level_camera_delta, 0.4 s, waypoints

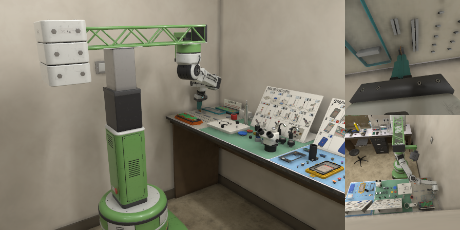R 202 640 2415, -11 98 17, -84 0 -54, 0. Base. Camera 671, -1 28 96, 100 3 0

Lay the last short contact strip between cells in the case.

R497479484500500500500 B500500500
